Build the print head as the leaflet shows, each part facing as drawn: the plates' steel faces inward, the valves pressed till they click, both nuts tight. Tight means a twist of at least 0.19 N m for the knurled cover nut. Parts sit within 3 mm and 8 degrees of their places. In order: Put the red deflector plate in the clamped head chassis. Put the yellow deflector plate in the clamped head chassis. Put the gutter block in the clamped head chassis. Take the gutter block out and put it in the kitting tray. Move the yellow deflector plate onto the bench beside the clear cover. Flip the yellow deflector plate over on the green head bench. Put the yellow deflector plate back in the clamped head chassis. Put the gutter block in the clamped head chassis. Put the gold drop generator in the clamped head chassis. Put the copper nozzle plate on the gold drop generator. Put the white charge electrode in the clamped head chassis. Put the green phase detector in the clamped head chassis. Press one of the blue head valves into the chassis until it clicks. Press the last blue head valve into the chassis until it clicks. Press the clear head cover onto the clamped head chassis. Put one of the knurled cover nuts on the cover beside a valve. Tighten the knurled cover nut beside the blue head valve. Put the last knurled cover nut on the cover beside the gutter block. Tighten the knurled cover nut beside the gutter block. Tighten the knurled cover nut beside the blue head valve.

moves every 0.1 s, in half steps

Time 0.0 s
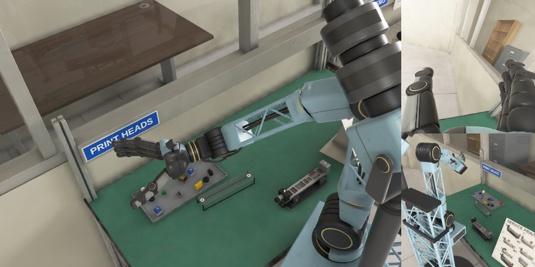C543 R429711443405508470469472591152t500408676i530590678m500590678r470590678e584640429

hold
R500496500
R500484500e500484500
R500468500e500468500
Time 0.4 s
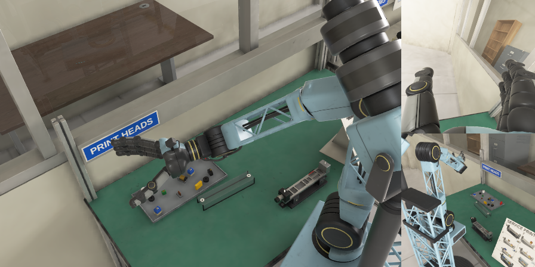C543 R429708443405508470469472591152t500408676i530590678m500590678r470590678e585639429

R500456500e501458498
R500448500e506458497
R502450501e505458498
R502454501e503458499
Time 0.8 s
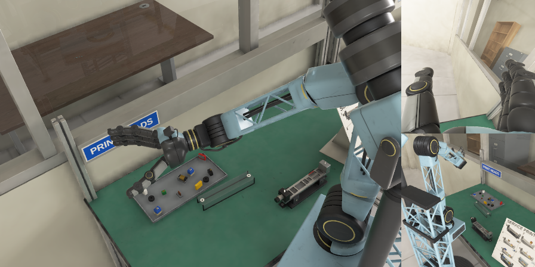C543 R429699443405508470469472591152t500408676i530590678m500590678r470590678e586630429

R500460500e500458500
R498460499e497458501
R500460500e497458501
R500458500e500458500
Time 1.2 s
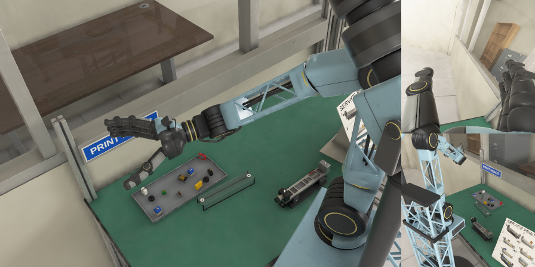C543 R429690443405508470469472591152t500408676i530590678m500590678r470590678e585621429

R500458500e500458500
R500462500e497458501
R500472500e491458504
Re493474505
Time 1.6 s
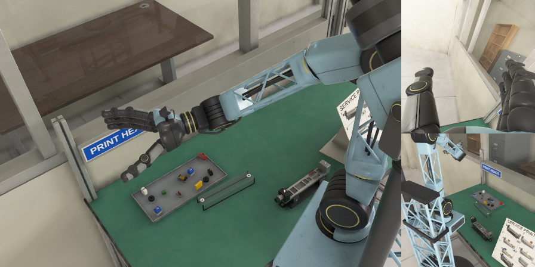C543 R429682443405508470469472591152t500408676i530590678m500590678r470590678e585612429

hold
hold
R500496500
hold
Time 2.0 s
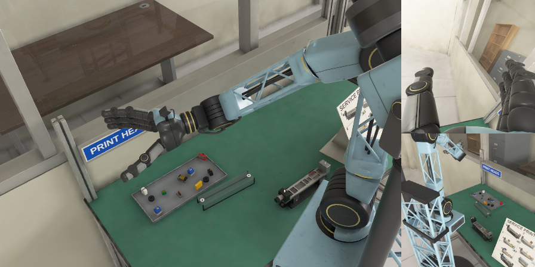C543 R429682443405508470469472591152t500408676i530590678m500590678r470590678e584611429

hold
B492500500
B478500500
B462500500
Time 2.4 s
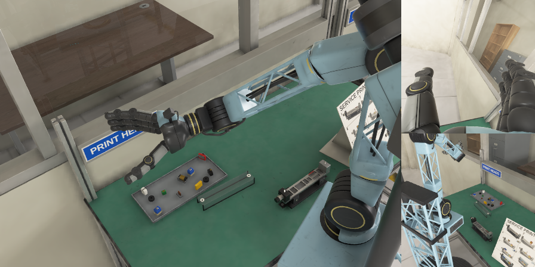C543 R434682440405508470469473591152t500408676i530590678m500590678r470590678e587611427

R506496497 B451500500
B447500501
B450500501
B458500500
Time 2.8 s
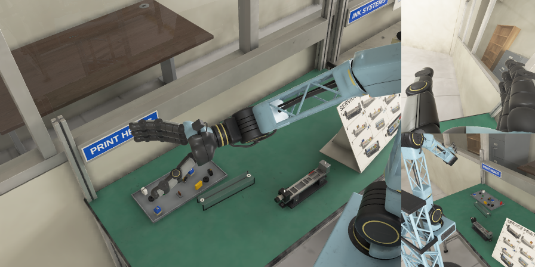C543 R452682427405508470469472591152t500408676i530590678m500590678r470590678e605611414

B471500500
hold
hold
hold
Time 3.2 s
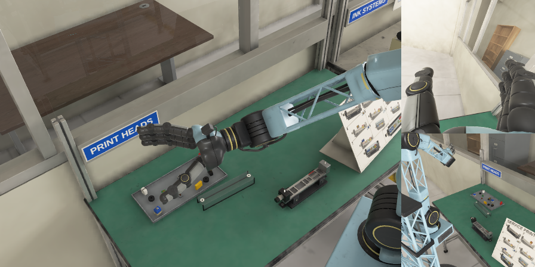C543 R455682424405508470469473591152t500408676i530590678m500590678r470590678e611611410

hold
hold
hold
hold
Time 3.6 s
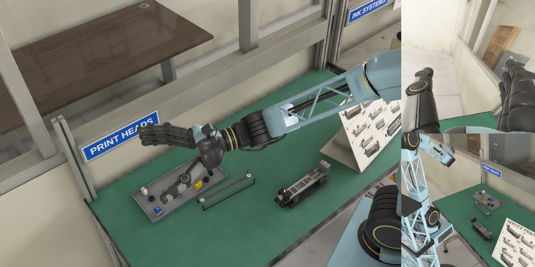C543 R455682424405508470469472591152t500408676i530590678m500590678r470590678e611611410

hold
hold
Ri500507497r500507497
Ri500517491r500517491
Ri500523487r500523487
